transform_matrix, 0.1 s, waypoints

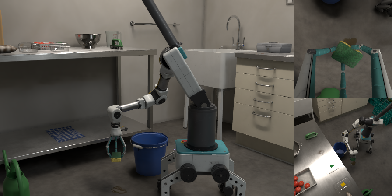R 533 -235 228, -1 1 -100, -13 99 1, 56, tips 0 -29 200, 32 19 200, -32 19 200. Base. Camera 261 1716 1050, 3 -98 -21, -100 -3 1
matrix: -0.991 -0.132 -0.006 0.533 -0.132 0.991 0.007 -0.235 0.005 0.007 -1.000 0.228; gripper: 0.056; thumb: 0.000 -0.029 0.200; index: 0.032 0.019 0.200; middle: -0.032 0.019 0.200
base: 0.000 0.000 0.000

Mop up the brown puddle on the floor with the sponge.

matrix: -0.991 -0.132 -0.001 0.562 -0.132 0.991 0.002 -0.204 0.001 0.002 -1.000 0.168; gripper: 0.041; thumb: 0.000 -0.025 0.199; index: 0.028 0.016 0.199; middle: -0.028 0.016 0.199
